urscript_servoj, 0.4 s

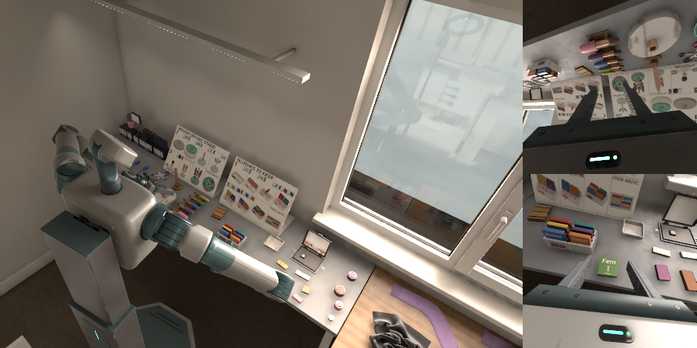R joints 33 63 -97 130 -24 -72 -76, 447 -319 69, 76 -4 -64, -5 -100 0, 82. L joints 74 57 -118 135 -4 -53 99, 529 189 185, 68 -35 -64, 35 93 -14, 60. Torso joints 826. Base. Camera -531 -797 1560, 69 30 -65, 47 -88 9
servoj([0.5711, 1.0952, -1.6895, 2.2627, -0.4266, -1.2556, -1.3270]) # right
rq_move(91) # right
servoj([1.2850, 1.0012, -2.0659, 2.3498, -0.0629, -0.9312, 1.7207]) # left
rq_move(135) # left
set_torso([0.826])
set_base([0.000, 0.000, 0.0000])

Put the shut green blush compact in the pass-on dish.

servoj([0.5599, 1.0564, -1.7170, 2.1848, -0.4610, -1.2393, -1.2765]) # right
servoj([1.2843, 1.0011, -2.0658, 2.3489, -0.0633, -0.9306, 1.7210]) # left
set_base([0.000, 0.000, 0.0004])
